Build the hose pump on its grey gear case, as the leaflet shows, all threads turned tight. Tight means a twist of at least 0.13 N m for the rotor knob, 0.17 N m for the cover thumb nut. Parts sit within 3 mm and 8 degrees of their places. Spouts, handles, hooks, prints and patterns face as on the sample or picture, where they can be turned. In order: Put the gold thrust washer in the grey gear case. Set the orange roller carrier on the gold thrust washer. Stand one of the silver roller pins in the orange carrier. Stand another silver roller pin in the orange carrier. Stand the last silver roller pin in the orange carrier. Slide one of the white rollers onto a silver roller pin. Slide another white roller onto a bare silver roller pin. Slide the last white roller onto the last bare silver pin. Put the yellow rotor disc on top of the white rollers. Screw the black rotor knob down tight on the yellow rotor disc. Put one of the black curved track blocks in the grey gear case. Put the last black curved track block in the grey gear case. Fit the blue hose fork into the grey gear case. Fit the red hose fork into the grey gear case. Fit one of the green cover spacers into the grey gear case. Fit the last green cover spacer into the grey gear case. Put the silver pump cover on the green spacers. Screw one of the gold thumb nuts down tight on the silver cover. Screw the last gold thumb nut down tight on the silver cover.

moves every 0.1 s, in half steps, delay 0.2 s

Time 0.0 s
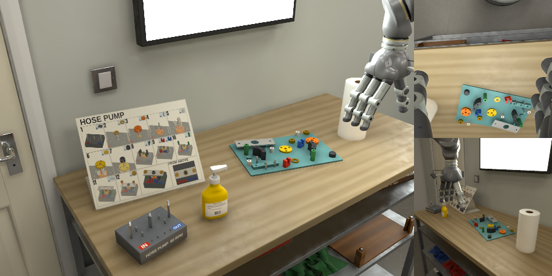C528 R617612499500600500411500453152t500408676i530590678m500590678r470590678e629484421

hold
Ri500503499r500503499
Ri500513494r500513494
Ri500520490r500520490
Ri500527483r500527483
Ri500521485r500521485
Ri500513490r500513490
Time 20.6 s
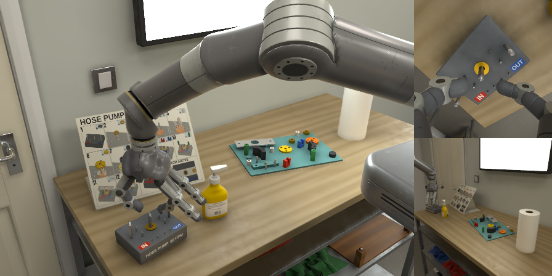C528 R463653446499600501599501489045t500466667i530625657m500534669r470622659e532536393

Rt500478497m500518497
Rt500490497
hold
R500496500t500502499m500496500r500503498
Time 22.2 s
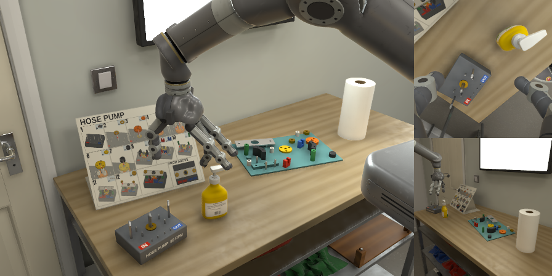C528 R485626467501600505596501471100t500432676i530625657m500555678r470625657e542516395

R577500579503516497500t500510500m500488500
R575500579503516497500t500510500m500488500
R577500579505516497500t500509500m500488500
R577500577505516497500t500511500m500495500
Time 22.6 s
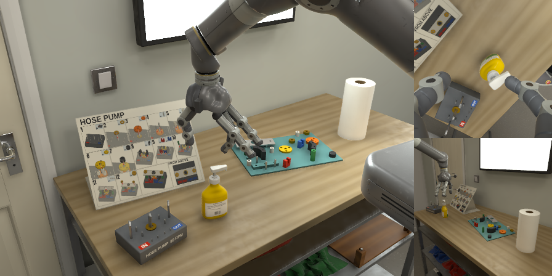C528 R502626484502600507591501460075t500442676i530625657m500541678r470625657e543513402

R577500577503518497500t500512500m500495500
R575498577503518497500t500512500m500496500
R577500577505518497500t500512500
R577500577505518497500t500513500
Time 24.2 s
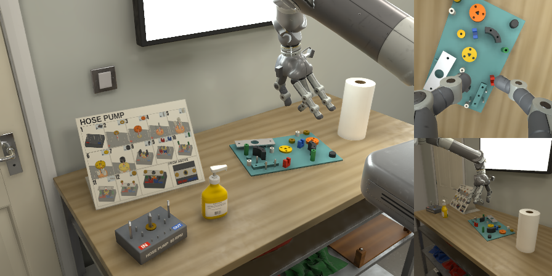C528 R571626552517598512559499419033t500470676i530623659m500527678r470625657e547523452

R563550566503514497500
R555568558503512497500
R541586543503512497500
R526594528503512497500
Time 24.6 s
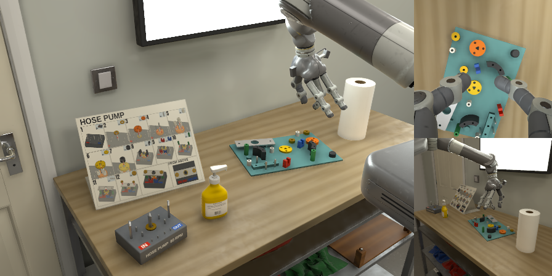C528 R587633567521597511549500413033t500470676i530622659m500527678r470625657e552533468

R512592515503510497500
R506582509504508499500
R501564502502506499500e493550506
R498548499502504499500
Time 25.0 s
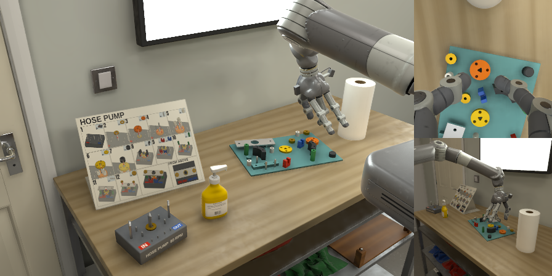C528 R595652574525596510541499409033t500470676i530622659m500527678r470625657e555549479

R498526499502502499500
hold
hold
hold
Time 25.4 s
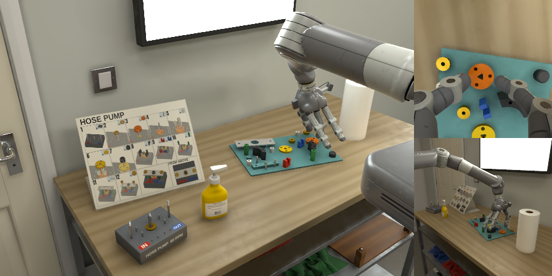C528 R595663575526596510537500407033t500470676i530622659m500527678r470625657e554557480

R498514499
R498526499
R500528500
R500522500
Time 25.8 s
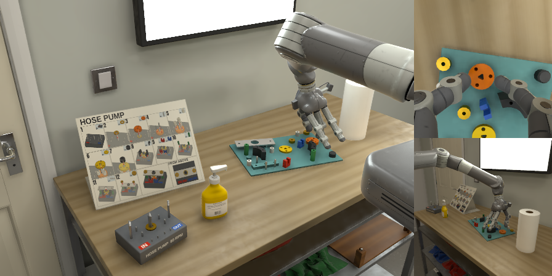C528 R595664575525596511538500407033t500470676i530622659m500527678r470625657e554558480

hold
R500502500
hold
hold
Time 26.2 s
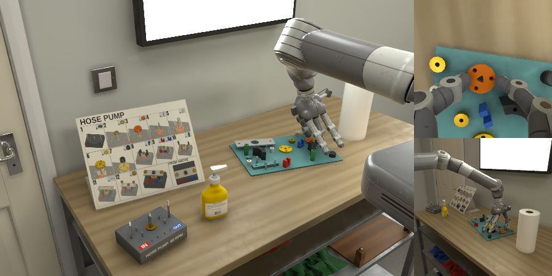C528 R595669575526596510537500407033t500470676i530622659m500527678r470625657e554561481

hold
Rt500505500i500502498m500496500
Rm500495500
Rt500505500m500495500
Rt500505500i500503497m500495500
Rt500505500m500495500
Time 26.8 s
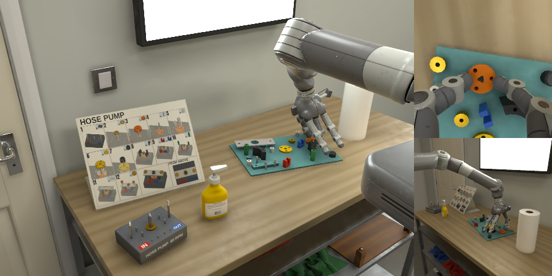C528 R595669575526596511538500407026t500474676i530621660m500523678r470625657e554561481

Rt500502500m500499500
Rt500506498i500502498m500491497r500498502
Rt500511496i500499501m500482493r500493506
Rt500516493i500495504m500475489
Ri500493505r500492506
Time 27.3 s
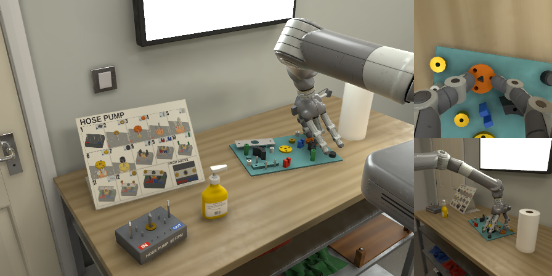C528 R595669575526596511538500407022t500476676i530620661m500522679r470624658e554561481

Ri500492506r500492506
Ri500492505r500492506
Ri500492505r500492505
Ri500493504r500492505
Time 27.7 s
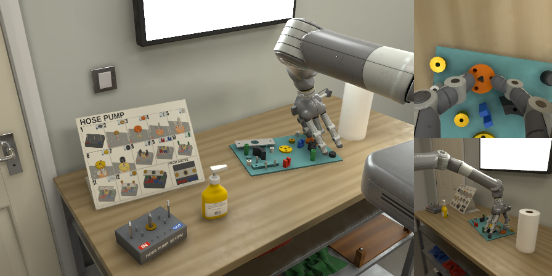C528 R595669575526596510538500407022t500476676i530612667m500522679r470614666e554561481

Ri500493504r500492505
R502502499i500494503r500492505
Ri500494503r500492504
hold
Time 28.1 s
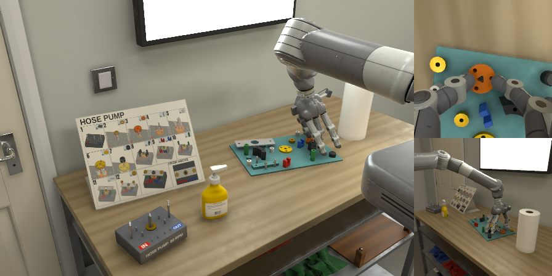C528 R595669575526596510538500407022t500476676i530603673m500522679r470604672e554561481

Rt500516494i500496502
Ri500496501r500497501
hold
R502494499
R501478498
R500460500500498500500
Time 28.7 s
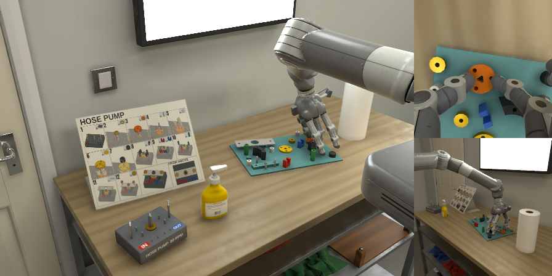C528 R595669574526596510538500407022t500476676i530595676m500522679r470595676e554561481

R500446500500496500500
R499436498500494500500
R498422499500490500500
R497410495500488500500
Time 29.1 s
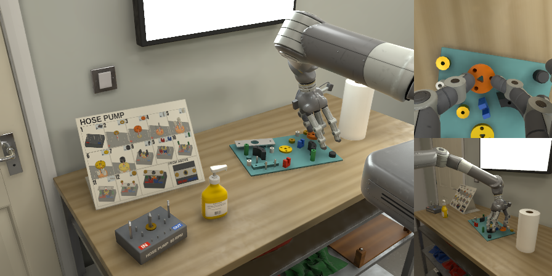C528 R595661574525596511539500408022t500476676i530595676m500522679r470595676e554555479

R489402489500488500500
R479402477498486499500
R465410464498484499500
R452422451500484500500
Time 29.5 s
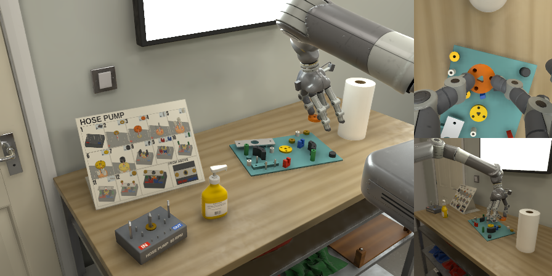C528 R594642573524596514547501412022t500476676i530595676m500522679r470595676e553541474

R442440439500484500500
R434458431499484498500
R428476426498482499500
R426490425498482499500
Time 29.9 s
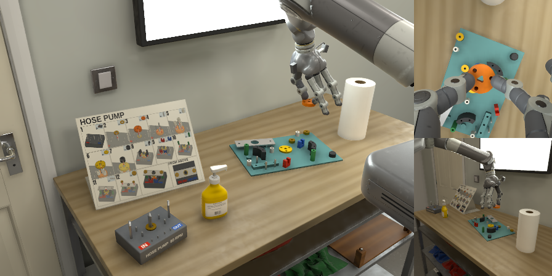C528 R583625563522596517558501418022t500476676i530595676m500522679r470595676e549527460

R426496425500482500500
R425500423500482500500
R425500423498482499500
R425500423498482499500
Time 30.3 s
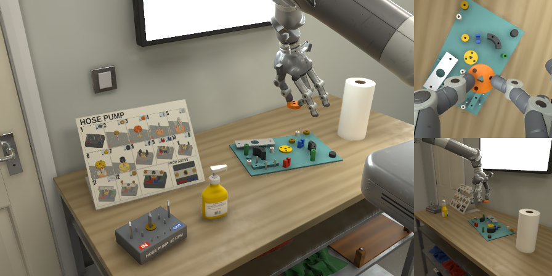C528 R567621547520596520568501427022t500476676i530595676m500522679r470595676e544520441

R426502425498480501500
R426500425500480500500
R428500424500480500500
R427500422498480501500
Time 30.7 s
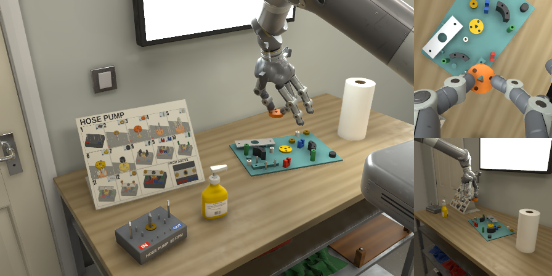C528 R550622530517596522578500438022t500476676i530595676m500522679r470595676e542516424

R426500425498480501500
R426500425500480500500
R428500424500480500500
R427500422498482501500
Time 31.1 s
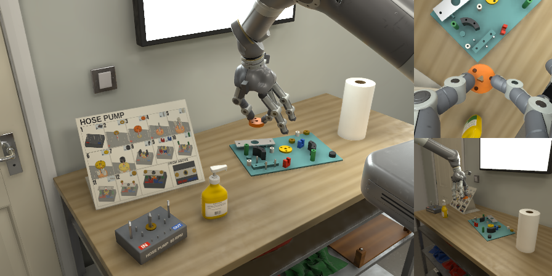C528 R533621514513596524587500451022t500476676i530595676m500522679r470595676e542514409

R426500425498482501500
R426500425500480500500
R426500425500480500500
R428500424500480500500
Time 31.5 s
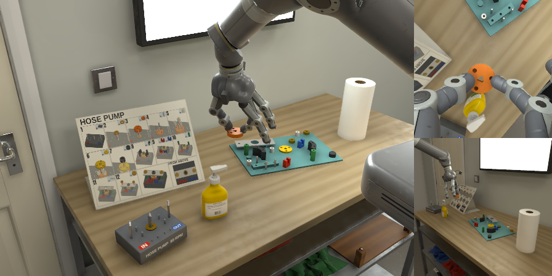C528 R516621497510596526593500464022t500476676i530595676m500522679r470595676e544514396

R428500424498482501500
R426500425498482501500
R426500425500482500500
R428502424500482500500
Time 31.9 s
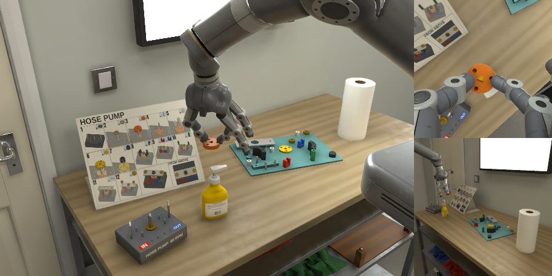C528 R500621481506596527598500478022t500476676i530595676m500522679r470595676e545515386

R426504425501482502500
R428512426499484502500
R429524428498484501500
R434540433500484500500
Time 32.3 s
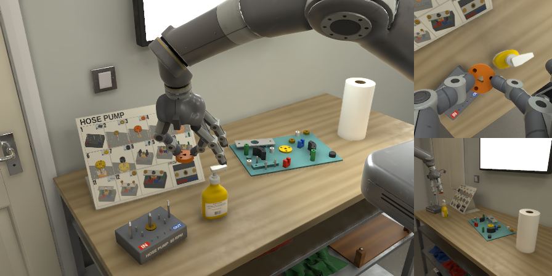C528 R483622464502596528600500492022t500476676i530595676m500522679r470595676e545519379

R443558441500484500500
R457568456499486502500
R474572472499488502500
R486564487501492502500
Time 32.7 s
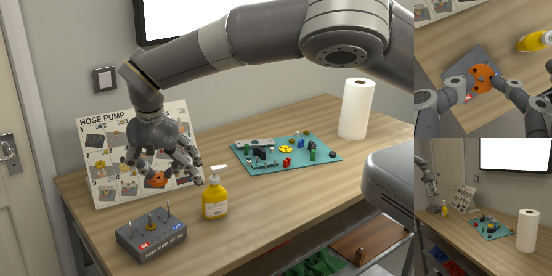C528 R469629451500596528600499502022t500476676i530595676m500522679r470595676e541528375

R495552495501494502500
R499534498
R502514501498498501500
hold
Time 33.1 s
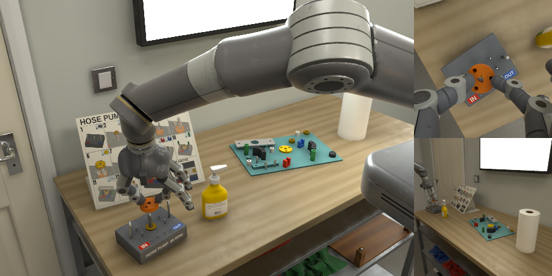C528 R463645445497596528599500511022t500476676i530595676m500522679r470595676e538536375

hold
R500498500
hold
hold
R501498502
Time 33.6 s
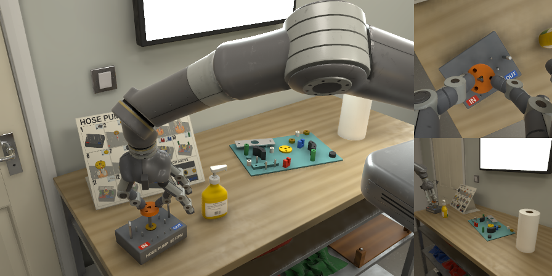C528 R463647445497596527599500512022t500476676i530595676m500522679r470595676e538536375

hold
R500498500
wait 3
R500502500
R500506500502502499500
R500510500
R500510500
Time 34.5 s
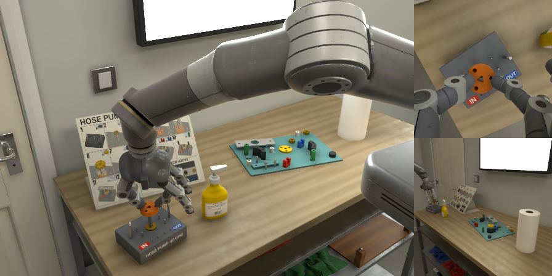C528 R463647446497596527599500511022t500476676i530595676m500522679r470595676e538536375

R500510500
R500510500
R500510500
R501510502
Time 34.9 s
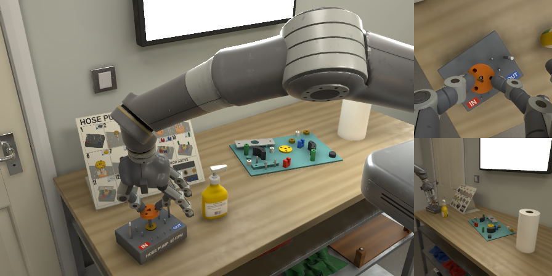C528 R463649446497596528599500511022t500476676i530595676m500522679r470595676e537538375

R502510501
hold
hold
hold
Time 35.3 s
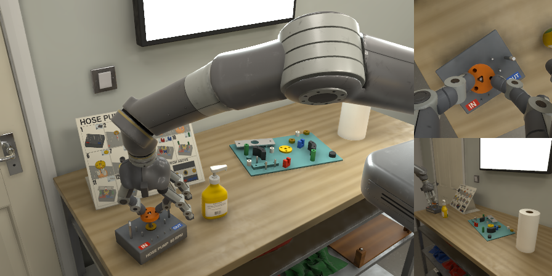C528 R463651446497596528599500511022t500476676i530595676m500522679r470595676e536539375

R500512500
R500524500
R500528500
R500524500
